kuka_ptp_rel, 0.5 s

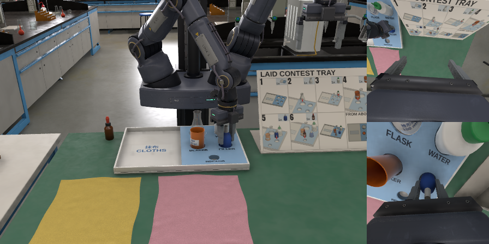R joints -43 66 -6 94 -18 35 25, 389 97 850, 0 0 -100, -50 86 0, 37. L joints 5 11 -4 81 -19 85 -7, 437 361 1187, 0 0 -100, 0 100 0, 110. Torso joints 577. Base. Camera 1477 -69 1404, -91 1 -41, 2 100 -2

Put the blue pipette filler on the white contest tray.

R: PTP_REL {A1 0.03, A2 0.05, A3 -0.05, A4 0.03, A5 -0.01, A6 0.00, A7 -0.02}
R: GRIP(61.4)
